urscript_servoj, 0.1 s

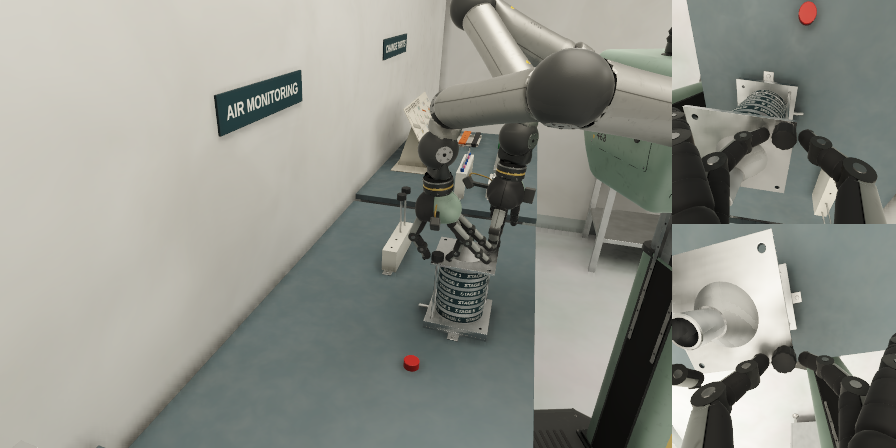R joints 121 9 -118 135 -54 3 -30, 339 -32 192, 8 3 -100, -49 -87 -7, 31, tips 0 -25 145, 23 103 129, 0 23 146, -23 103 129. L joints 105 15 -109 99 -71 18 -27, 482 26 191, -9 -4 -99, 93 -36 -7, 30, tips 0 25 145, 23 -100 131, 0 -23 147, -23 -103 129. Torso joints 780. Base. Camera 721 896 681, -2 -90 -43, -100 3 -1
servoj([2.1201, 0.1651, -2.0567, 2.3572, -0.9429, 0.0497, -0.5268]) # right
rq_move(193) # right
set_thumb([0.000, -0.025, 0.145]) # right
set_index([0.023, 0.103, 0.129]) # right
set_middle([0.000, 0.023, 0.146]) # right
set_ring([-0.023, 0.103, 0.129]) # right
servoj([1.8400, 0.2550, -1.9100, 1.7262, -1.2379, 0.3094, -0.4678]) # left
rq_move(194) # left
set_thumb([0.000, 0.025, 0.145]) # left
set_index([0.023, -0.100, 0.131]) # left
set_middle([0.000, -0.023, 0.147]) # left
set_ring([-0.023, -0.103, 0.129]) # left
set_torso([0.780])
set_base([0.000, 0.000, 0.0000])

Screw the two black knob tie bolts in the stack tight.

servoj([2.1204, 0.1665, -2.0565, 2.3570, -0.9435, 0.0510, -0.5227]) # right
rq_move(201) # right
set_thumb([0.000, -0.021, 0.145]) # right
set_middle([0.000, 0.020, 0.146]) # right
set_ring([-0.023, 0.102, 0.129]) # right
servoj([1.8411, 0.2530, -1.9115, 1.7280, -1.2381, 0.3065, -0.4699]) # left
rq_move(203) # left
set_thumb([0.000, 0.021, 0.145]) # left
set_index([0.023, -0.102, 0.129]) # left
set_middle([0.000, -0.019, 0.147]) # left
